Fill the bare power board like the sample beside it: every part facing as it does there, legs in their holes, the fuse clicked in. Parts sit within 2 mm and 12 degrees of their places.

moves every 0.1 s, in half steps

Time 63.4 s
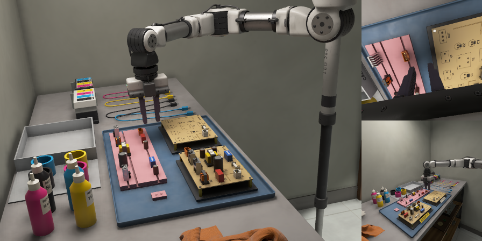C521 R470608536501600500597499523026e529550605

R434522528
R462528518
R483524507
R496514502
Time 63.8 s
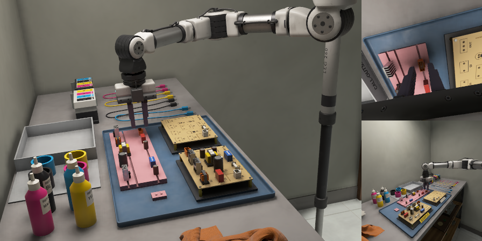C521 R463612539501600500597499523026e527553603

hold
hold
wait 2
R500512500
R502522499
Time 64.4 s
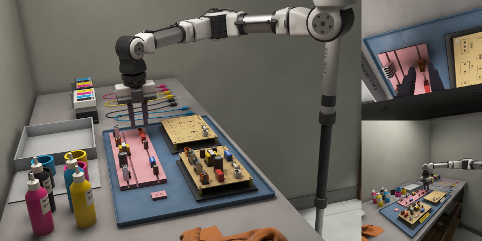C521 R463613540500600500597500523026e527553603

R502522499
R500514500498500501484
hold
R500504500
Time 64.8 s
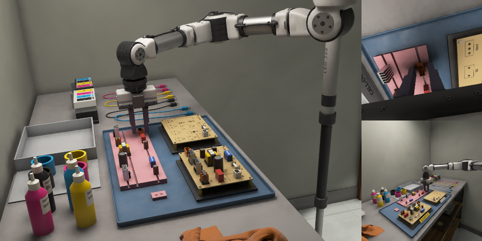C521 R463617540500600499597500523026e528555603

hold
hold
hold
R500502500502500499496
hold
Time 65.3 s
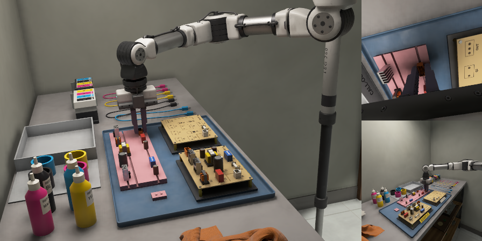C521 R463617540500600500597500523014e528555603

hold
hold
R503488501
R508474503
R528458514e519474529
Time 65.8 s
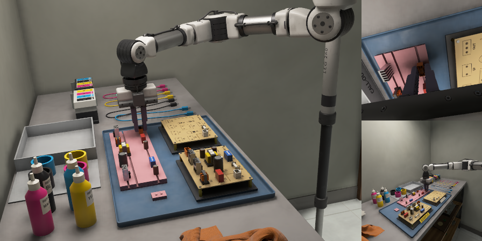C521 R463614540500600500597500523014e528554603

R551454528e533474547
R571458539e548480562
R579470542e556490565
R570492537e552496556
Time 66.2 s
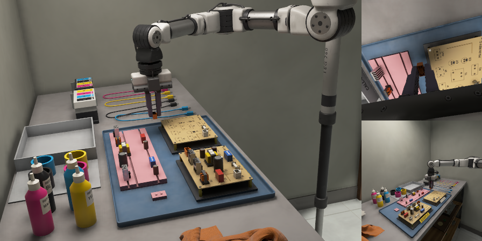C521 R476606547499600500597501523014e536550615

R553512527
R529524516
R511524506
R503514501
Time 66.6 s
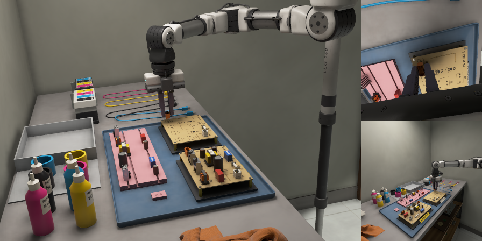C521 R483609551500600500597500523014e541552620

hold
hold
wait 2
R500502500
R501504502
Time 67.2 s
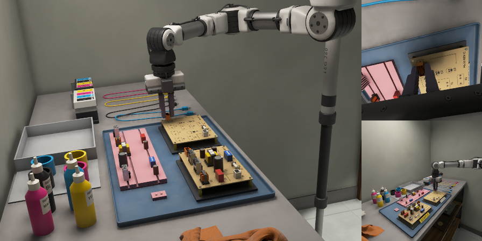C521 R483610551500600500597500523014e541552620

R501508502
R500510500
hold
hold
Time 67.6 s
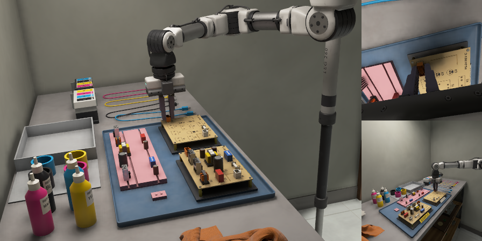C521 R483612551500600500597500523014e542553620

R500500500
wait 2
R500504500
R500506500500500500510
R500504500500500500506
hold
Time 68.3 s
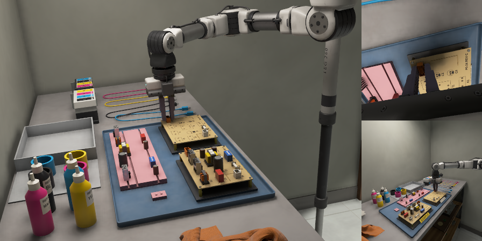C521 R483612551500600500597500523014e542553620

hold
hold
hold
hold
hold
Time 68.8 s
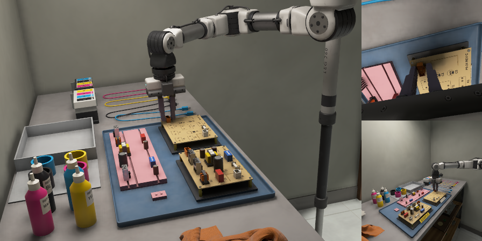C521 R483613551500600500597500523020e542554620

R498490496500500500504
R498478486
R495470457
R490474426e455482456
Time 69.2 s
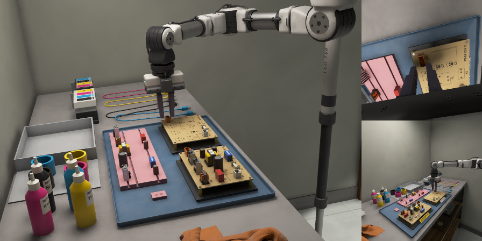C521 R483608545500600500597500523024e539552618

R484482402e440482436
R482488392
R484492387
R484494387
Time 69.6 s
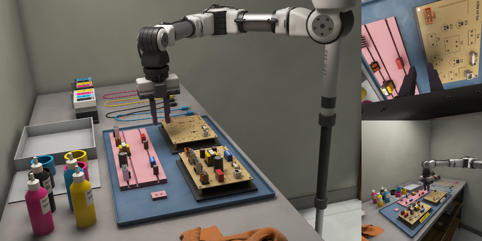C521 R480606523500600500597499523024e527550603

R484500387e448496409
R484504385e454494407
R484506387499500503500e461496404
R485510393
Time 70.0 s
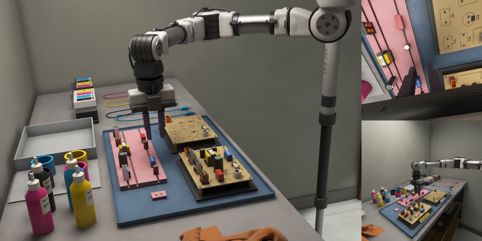C521 R477606500500600500597500523024e518550583

R485514409
R491526428
R493526457
R497522482
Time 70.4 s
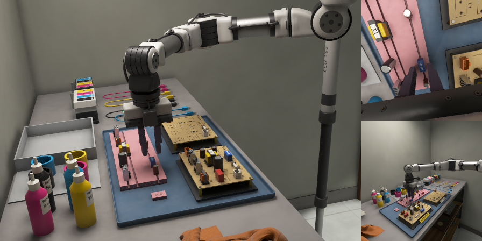C521 R475611488500600500597500523024e514552569

R498514496
hold
R500500500500498500500
hold
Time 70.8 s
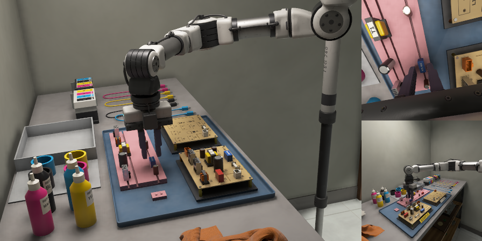C521 R475612487500600500597500524024e514553569

hold
R500500500
hold
R500508500
R500518500500502500500
R500524500
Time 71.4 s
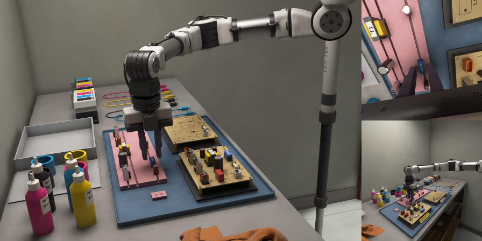C521 R475614487500600500597500524024e514554569

R500520500
R500512500500500500485
R500506500
hold
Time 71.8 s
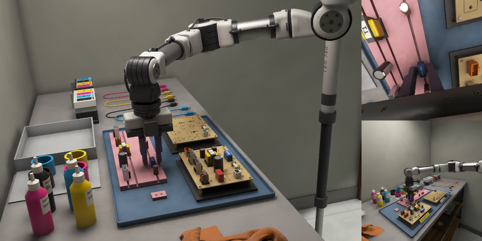C521 R475616487500600500597500523024e514556569

hold
hold
hold
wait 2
R500494500
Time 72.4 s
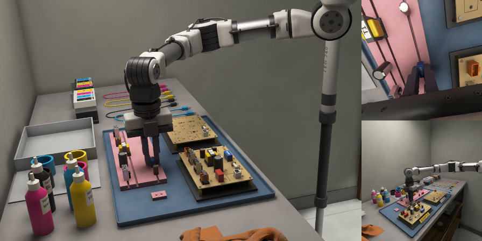C521 R475617487500600500597500523012e515556569

R502486504500504500500
R507472510500520500500
R514464522500542500500
R524462540500572500500e509480546
